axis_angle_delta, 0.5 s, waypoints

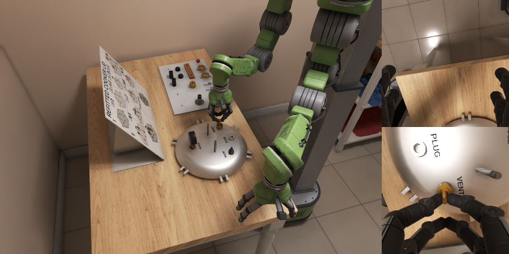R 383 66 868, 0 0 -100, 100 -4 0, 3, tips 18 -9 146, 18 9 146, -18 4 146, -18 -5 146. L 356 552 938, 0 -1 -100, 100 -8 0, 126, tips 18 74 147, 18 -74 147, -18 -74 147, -18 74 147. Base. Camera 613 937 1730, -8 -69 -72, -99 15 -3

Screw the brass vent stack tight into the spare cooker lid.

right position: 0.6 0.1 0.5; rotation: -0.01 0.00 1.00 19.7; gripper: 0.9; thumb: 0.0 -0.4 0.0; index: 0.0 0.3 0.0; middle: 0.0 0.4 0.0; ring: 0.0 -0.4 0.0
left position: 0.0 0.0 0.0
base: 0.0 0.0 0.0
